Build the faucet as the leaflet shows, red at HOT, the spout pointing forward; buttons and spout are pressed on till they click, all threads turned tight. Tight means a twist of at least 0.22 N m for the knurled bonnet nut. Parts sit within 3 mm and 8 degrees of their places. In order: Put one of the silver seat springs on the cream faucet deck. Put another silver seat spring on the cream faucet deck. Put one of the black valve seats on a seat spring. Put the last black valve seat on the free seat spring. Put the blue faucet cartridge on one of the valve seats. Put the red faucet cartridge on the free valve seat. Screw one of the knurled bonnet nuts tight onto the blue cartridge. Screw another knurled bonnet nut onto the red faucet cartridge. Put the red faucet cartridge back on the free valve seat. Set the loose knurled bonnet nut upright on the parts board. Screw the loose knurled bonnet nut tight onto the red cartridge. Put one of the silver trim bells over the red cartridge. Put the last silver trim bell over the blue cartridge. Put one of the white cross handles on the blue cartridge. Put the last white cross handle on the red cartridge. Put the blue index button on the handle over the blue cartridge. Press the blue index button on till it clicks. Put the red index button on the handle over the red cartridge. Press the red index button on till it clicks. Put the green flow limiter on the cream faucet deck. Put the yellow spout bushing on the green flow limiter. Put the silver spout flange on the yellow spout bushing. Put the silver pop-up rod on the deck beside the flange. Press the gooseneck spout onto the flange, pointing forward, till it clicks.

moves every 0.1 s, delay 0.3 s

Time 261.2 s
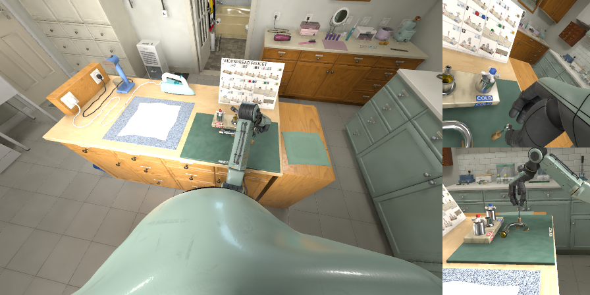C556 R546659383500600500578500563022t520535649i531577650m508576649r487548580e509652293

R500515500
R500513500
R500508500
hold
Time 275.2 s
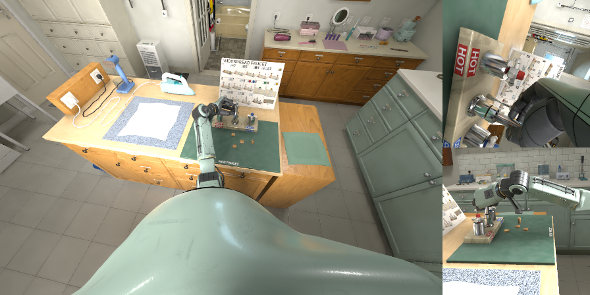C556 R520654420592538512484509598013t521540648i530573650m508572649r486552568e487647302

R500504500
R501506500t505546476m502479489
R502510500i496477490
R502513500
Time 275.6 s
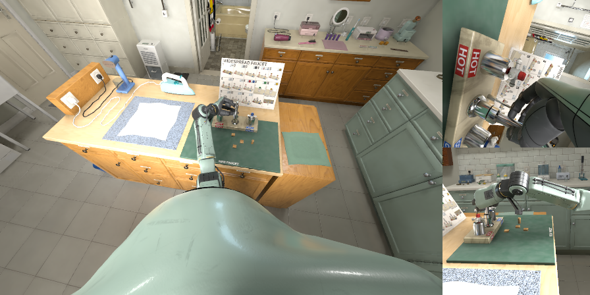C556 R520655420592538512484508598012t519541648i531572649m505571649r486551568e487647302

R502516500
R503519500
R504522499t511546475m505478488
R504524499
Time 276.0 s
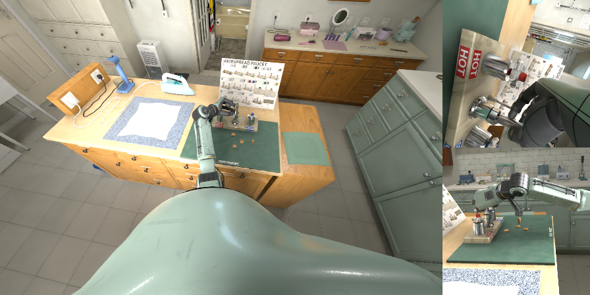C556 R520656421592538512484507598011t516541648i531571649m501571649r486551568e487647303

R505524499
R505523500
R505522501
R505518501
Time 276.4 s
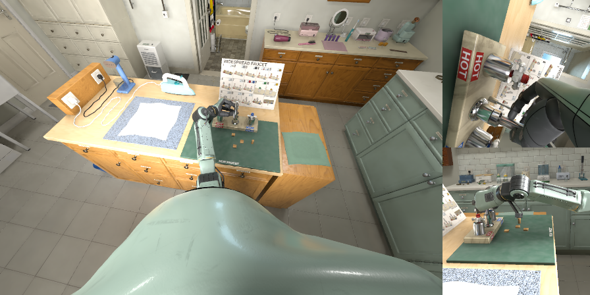C556 R519657422592537513484506599011t512541647i531570648m500571649r486551568e488647303

R505514500
R505511500
R505508500
R505508500
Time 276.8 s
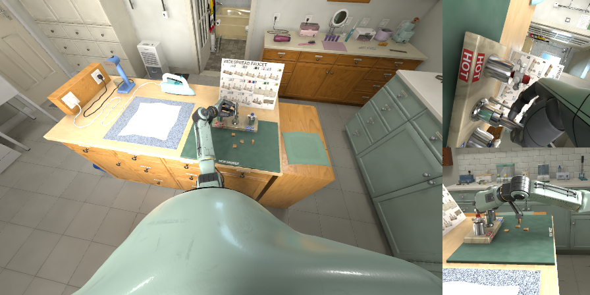C556 R519657422592537513484506599011t511541647i531570648m500571649r486551568e487647303

hold
hold
R504506500t512541480i496482493m507481490r500501499
R503503500t511535485i496485495m507484492
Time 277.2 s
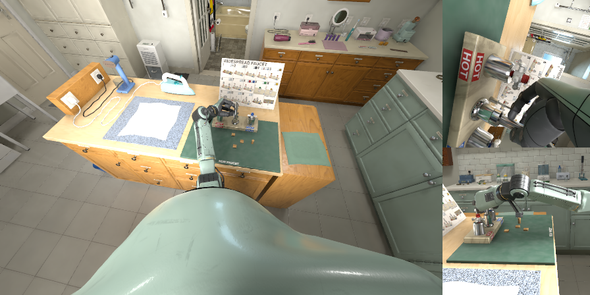C556 R519657421592538513484507598011t513541647i532570648m500571649r486551568e487647302

R503502500t509531487i496487495m505485493
R503501500t508529489i497488496m500486493
R503499500t507527490m500486494
R503496501t507526491i498489496m500487494
R503496501t506525492i497490497m500488495
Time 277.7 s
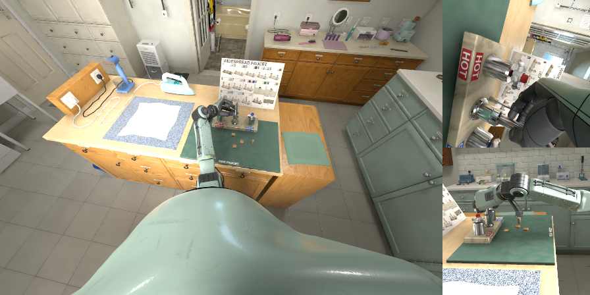C556 R519656420591539512484508598012t514541648i531571649m507572650r486552567e487647302

hold
Rt504524492i498491497m499489495
hold
Rt502518494i499493498m499491496
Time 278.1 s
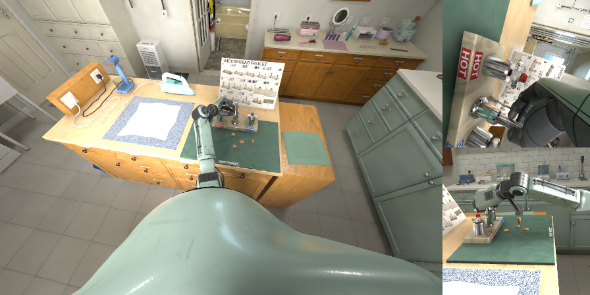C556 R519656420591539512484509598013t517540648i531572649m508572650r486552567e487647302

R503499501t501506499i499497500m500497499
R503500501t500499500i499500500m501500500
Ri500501500m500501500
Rm500501500
Rt500500499i500501500m500501500
R500500499t500498500i500503500m500503500
R493498499t501494500i499508500m500507500r500498504
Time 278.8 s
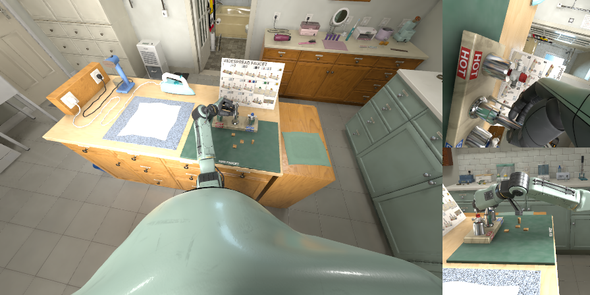C556 R519656420592538512484509598017t517537649i531573650m509573650r486552567e487647302

R485494498t501492500i499511500m500508500r500499506
R476488497t502494500i500507500r500499506
R469483496t501498500i500502500r501499507
R467476496t501500500i501498500r501499506
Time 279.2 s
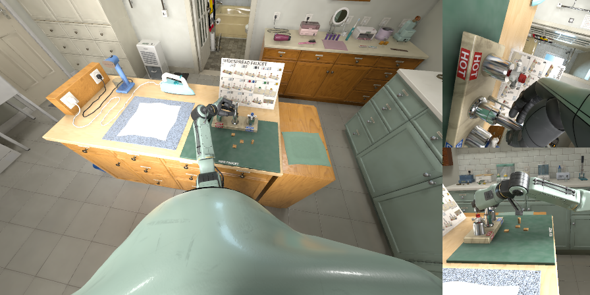C556 R516655420592538512484509598028t518533649i530581650m509579650r486551570e486646302

R468471496i500498500r501498505
R473470497r500499503
R480473498r500499502
R487480498
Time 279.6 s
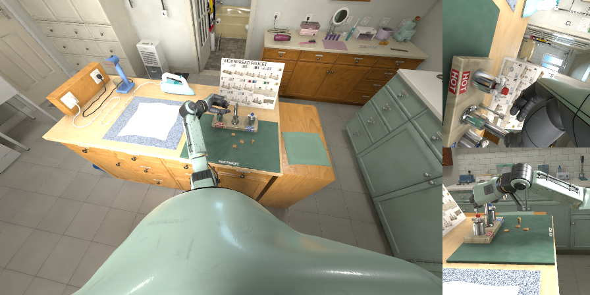C556 R503645418592538512484509598033t519530649i531582650m509582650r487550578e479644304

R492486499
R497493499
R499498500
hold
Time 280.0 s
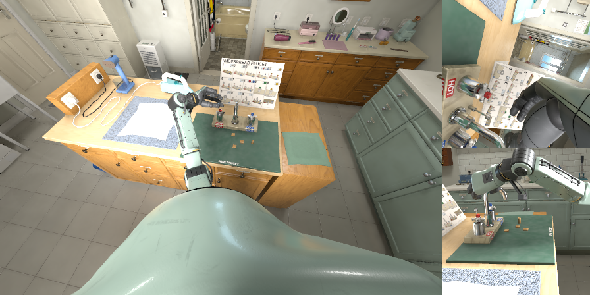C556 R496635417592538512484509598033t519530649i530582650m509582650r487549580e475641307

hold
hold
hold
hold
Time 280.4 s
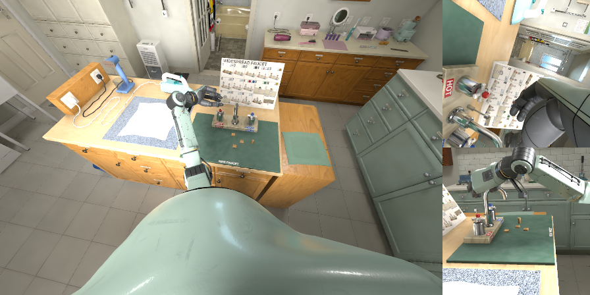C556 R496635417592538512484509598033t519530649i530582650m509582650r487549580e475641307

hold
hold
hold
hold
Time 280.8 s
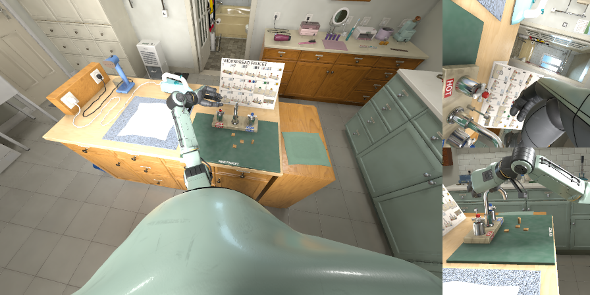C556 R496635417592538512484509598033t519530649i530582650m509582650r487549580e475641307

hold
hold
hold
hold
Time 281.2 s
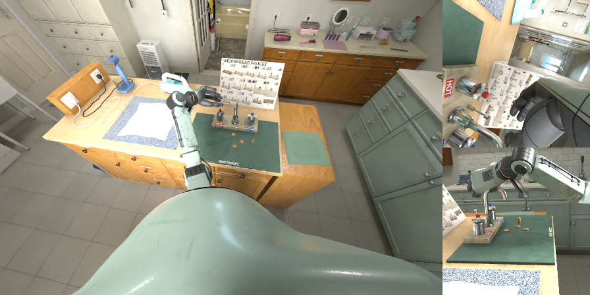C556 R496635417592538512484509598033t519530649i530582650m509582650r487549580e475641307

done
